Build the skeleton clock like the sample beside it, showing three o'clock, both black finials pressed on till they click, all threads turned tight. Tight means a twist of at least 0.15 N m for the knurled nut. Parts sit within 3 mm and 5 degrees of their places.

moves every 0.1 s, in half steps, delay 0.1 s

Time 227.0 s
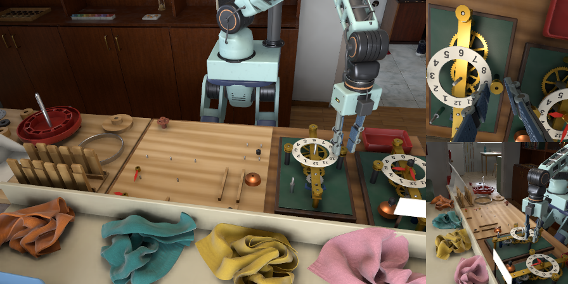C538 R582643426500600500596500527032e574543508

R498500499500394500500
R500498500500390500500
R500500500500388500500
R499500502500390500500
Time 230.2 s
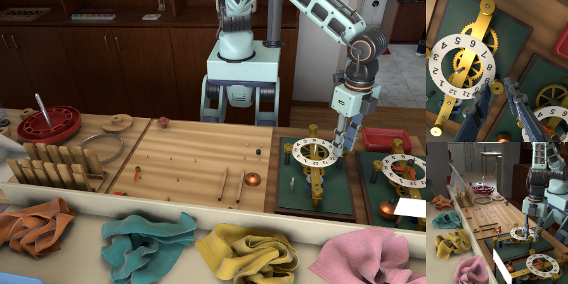C538 R583643427500600500583500555024e528538485

hold
hold
hold
R500500500500500500500
hold
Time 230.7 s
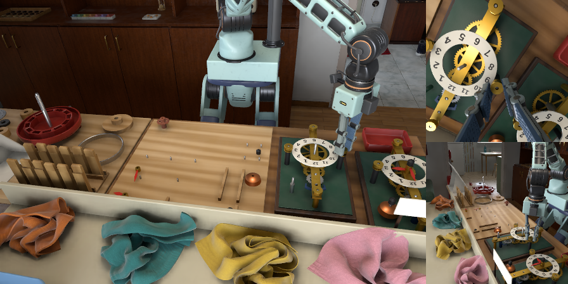C538 R583643427500600500581500559022e527538485

hold
R500500500500546500500
R500500500500592500500
R500500500500610500500
R500500500500610500500
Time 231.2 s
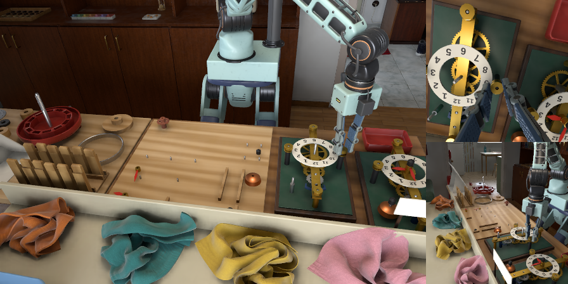C538 R583643427500600501598500518022e530537486

R500500500500610500500
R500500500499610502500
R500500500499608502500
R500500500499610502500
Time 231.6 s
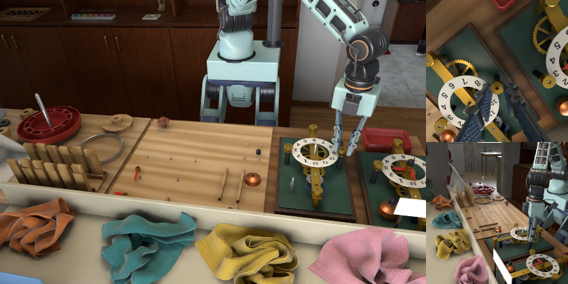C538 R583643427500600501585500447022e535535489

R500500500499610502500
R500500500499610502500
R500500500500610500500
R500500500500610500500
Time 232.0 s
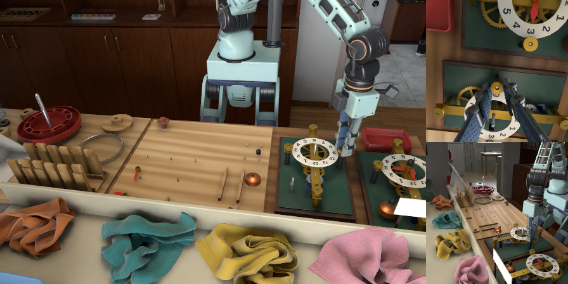C538 R583643427500600501507501400022e540534492

R500500500499610502500e534496518
R500500500499610502500
R500500500499610502500
R500500500500610500500
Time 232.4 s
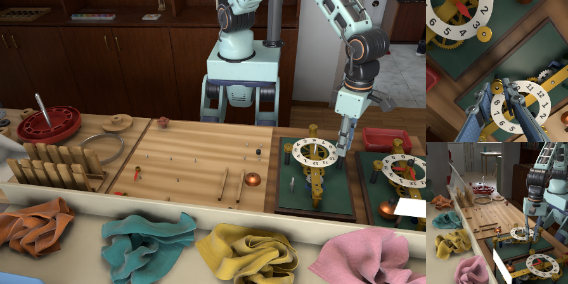C538 R582643427500600501430500428022e547533496

R500500500500608500500
R500500500499610502500
R500500500499610502500
R500500500500610500500
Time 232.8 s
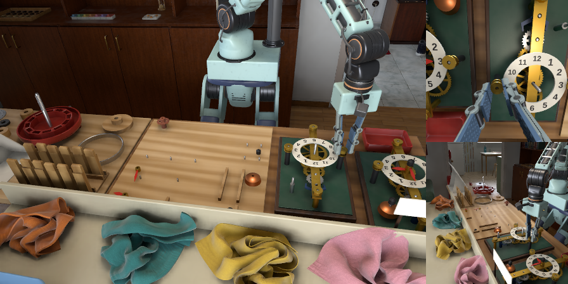C538 R582643426500600500400500504022e552534498

R500500500500608500500
R500500500499610502500e534510518
R500500500500610500500
R500500500500610500500
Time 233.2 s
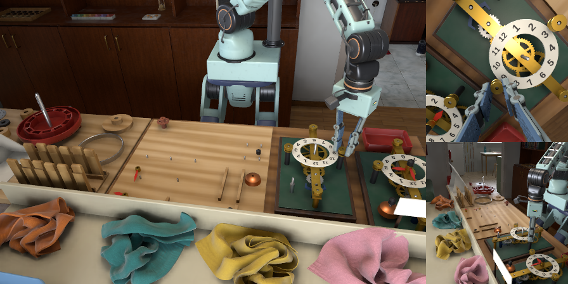C538 R582644426500600500436500577022e558535501

R500500500500610500500
R500500500499610502500
R500500500499608502500
R500500500500610500500
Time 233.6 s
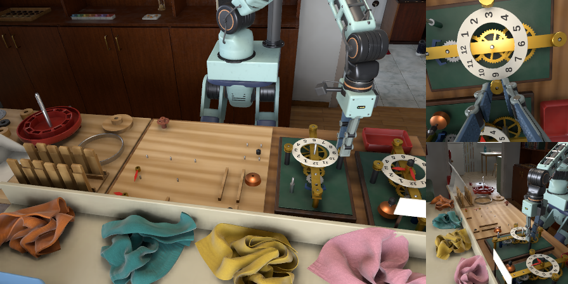C538 R582644426500600500514500599022e564537504

R500500500500610500500
R500500500500610500500e533520512
R500500500500610500500
R500500500500602500500
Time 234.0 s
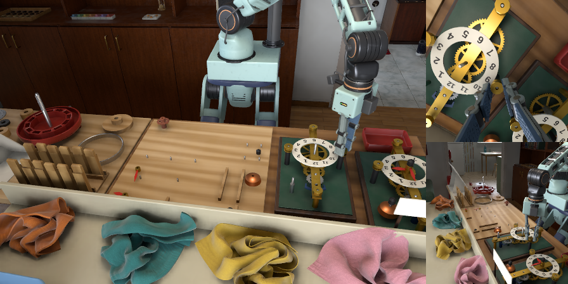C538 R582644426500600500583500556022e570540507

R500500500500564500500
hold
hold
hold
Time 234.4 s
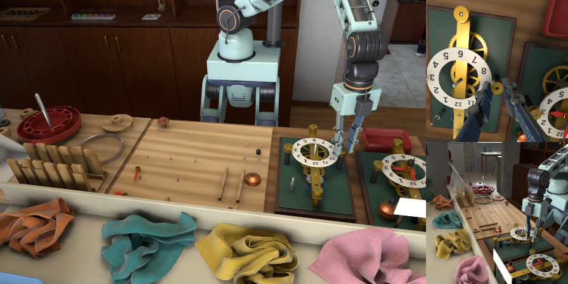C538 R582644426500600500598500520022e573543508

R500500500500500500510
hold
hold
R500500500
R500500500502474501500
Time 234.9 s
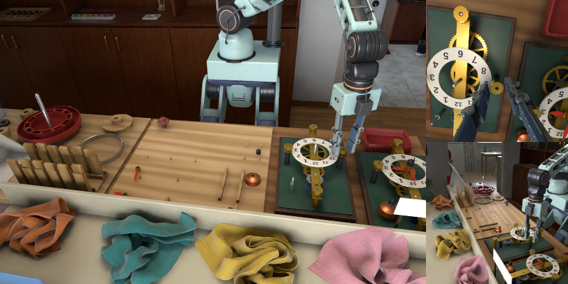C538 R582644426500600500598500520033e573543508

R500500500502430501500
R500500500500400500500
R500498500498392499500
R500500500500392500500
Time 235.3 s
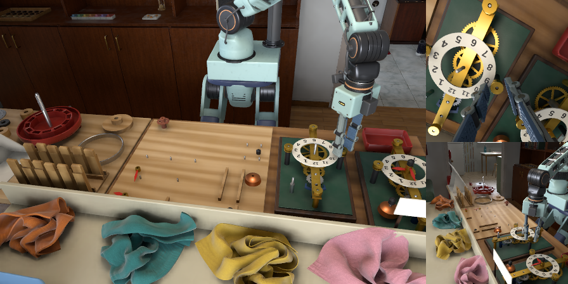C538 R582644426500600500579500561033e570541507

R500500500500390500500
R500500500500390500500
R500498500500390500500
R500500500500392500500e479492488
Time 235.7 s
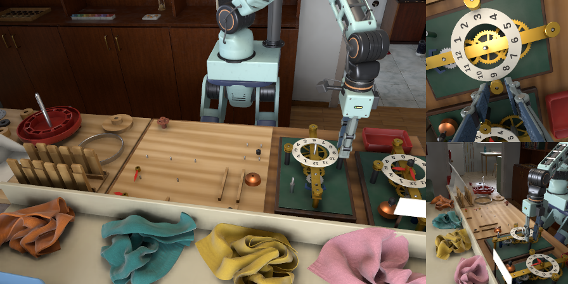C538 R582644427500600500508500600033e564537504

R500500500501390498500
R500500500502390501500
R498500499500390500500
R500500500500390500500
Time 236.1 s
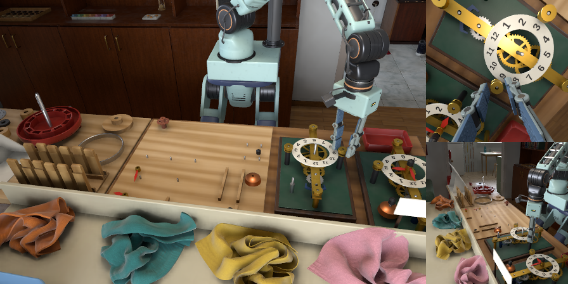C538 R582643426500600500432500573033e559535502

R500500500500390500500
R500500500500392500500
R500500500502392501500
R499500502502392501500
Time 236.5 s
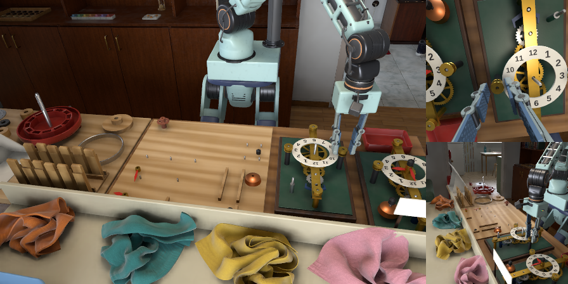C538 R582644426500600500400500498033e552534499

R500500500501390498500
R500500500501392498500
R500500500500390500500e481500490
R500500500500390500500
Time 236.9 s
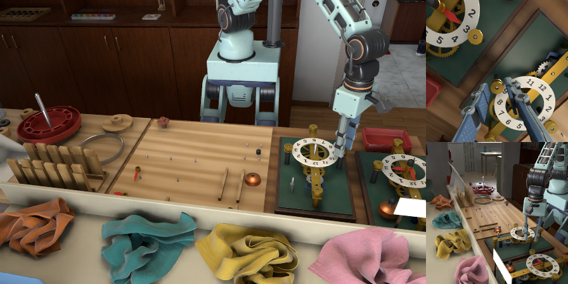C538 R582643427500600500434500425033e546533496

R500500500500390500500
R498500499500392500500
R500500500500392500500
R500500500500390500500
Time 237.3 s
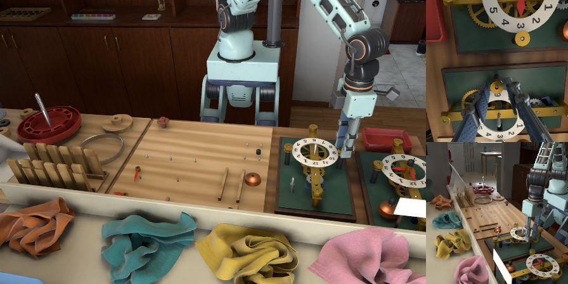C538 R582643427500600500512500401033e541534493

R500500500500390500500
R500500500500392500500
R500500500500390500500
R500500500500392500500
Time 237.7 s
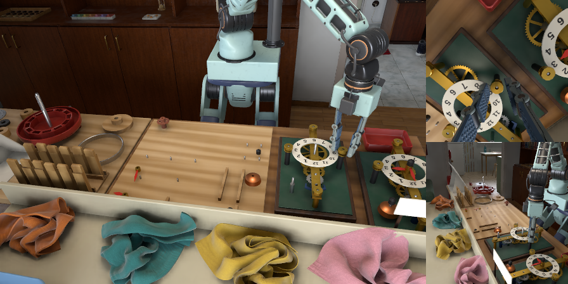C538 R583643427500600500582500443032e535535490

R500500500502390501500
R500500500502390501500
R500500500500390500500
R500502500501416498481
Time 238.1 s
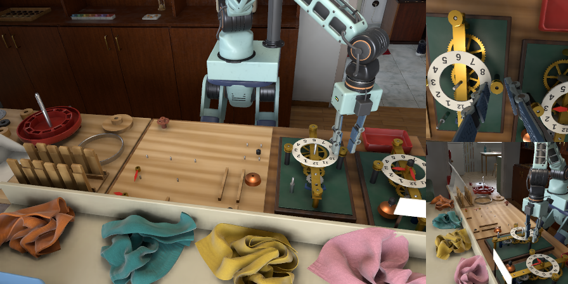C538 R583643427499600500598501522033e529538486

R500500500501462498500
R500500500500490500500
hold
hold
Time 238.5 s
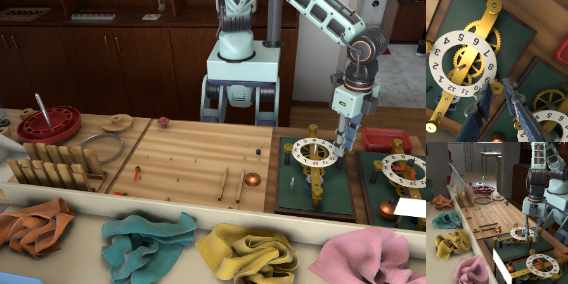C538 R583643427500600500582500558024e527539485

hold
hold
hold
R500500500500550500500e517490511
R500500500500600500500
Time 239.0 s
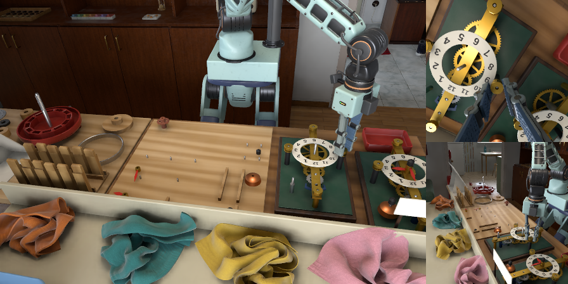C538 R583643427500600500582500558024e527539485

R500500500500616500500
R500500500500616500500
R500500500499618502500
R500500500499618502500
